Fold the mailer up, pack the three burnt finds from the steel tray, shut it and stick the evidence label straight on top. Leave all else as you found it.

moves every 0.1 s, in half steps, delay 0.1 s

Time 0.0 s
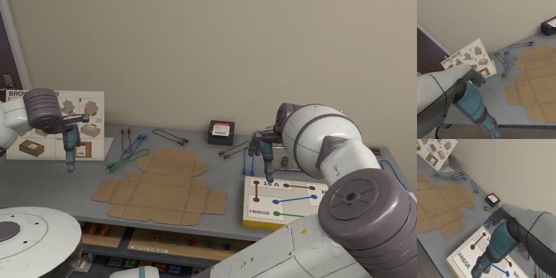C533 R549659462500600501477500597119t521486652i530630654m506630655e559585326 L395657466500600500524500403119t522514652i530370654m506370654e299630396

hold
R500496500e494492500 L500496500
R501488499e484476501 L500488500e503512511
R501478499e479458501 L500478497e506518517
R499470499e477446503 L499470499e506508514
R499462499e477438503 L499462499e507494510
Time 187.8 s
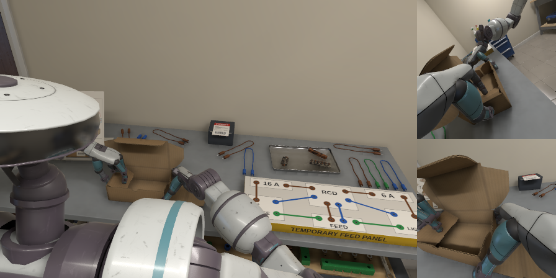C533 R466711487433573509512499599119t520484649i527644643m507639650e568691364 L419703490517599499402517507021t522471653i522413654m509446584e308645416

Rt501505501 L507516499501500535500t500491499i500504500
Rt501504501 L504516499501500535500t500491499i500504500m500499499
Ri500499500 L501516499501500533500t501490498i501504499e528470534
L501512499503500523500t501489498i500506499m500499498e521480524
Rt501503501 L503506500501500510500t501493499i500502500m500500497
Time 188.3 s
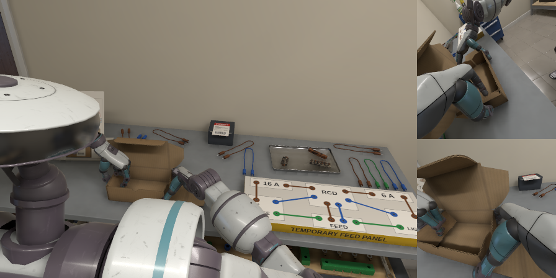C533 R467711487433573509512499599119t520485649i527642643m508638650e568691364 L418707490485599501401485507014t522466652i523420653m509445583e316637425

Ri500500501 Lt501496500i500498501m500500497
Lt501498500i499496501
Rt501502501 Lt501499500i499496501m500500501
Ri500499500m500497501 L500504500t501496499i499500500m500500504
Rt500501500m500499500 Lt501486497i501511497
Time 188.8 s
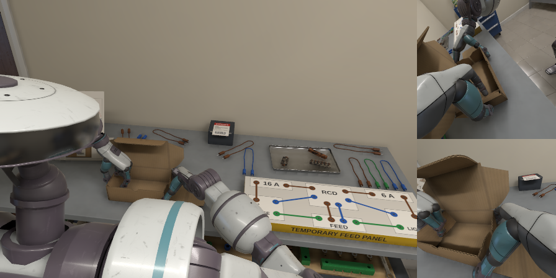C533 R467711487433573509512499599119t521484649i527643643m507638650e568691364 L419707490482598502402482507016t522467653i523417654m509445581e316637426

Rt500501500i500500499m500501500 L496504499499500501500t502483496i502514496m500500501
L496504499t502482495i502515496
L499504499t502482495
L501504499t502483495i501508498m500500499
Rm500499500 L501504499500500500500t502483495i501507498
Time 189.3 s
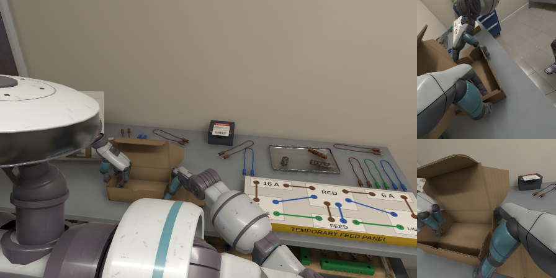C533 R467711487433573509512499599119t519483648i527643642m507640650e568691364 L417707490482598501402482507002t523460651i525429651m509445583e316637425

Ri501500501 L500504497t502483495i501507498m500500499
Rt502502501 L500504497499500501500t502482495i501508498m500500499
Rt503502501m500498500 L499506499t502481494i501510497m500500499
Rt503503501 Lt503480494i502512496m500500499
L499508499500502500500t503479493i502514495m500499499
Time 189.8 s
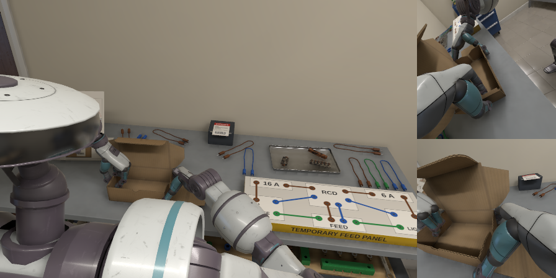C533 R467711487433573509512499599119t519482648i527644642m507639650e568691364 L417707490481598501402481507000t523455651i525431652m509445581e316637425

Lt503478492i502515494m500499498
Rt503503501 L497510497500500503500t504477492i503517494
Ri501498501m500498500 L496512499t504477491i503518493
Rt503504502 L496512499
L493512499
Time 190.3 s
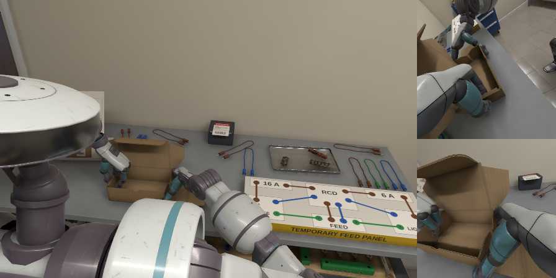C533 R467711487433573509512499599119t521483648i527644642m507639650e568691364 L416707490480598502402479507000t523454651i525430652m509444579e316636425

Rt502504502 L493512499499500501500
Ri500498501m500498501 L496512499
hold
hold
Ri500498501m500497501 L496514499499500496500t504479493i502516494m500500499
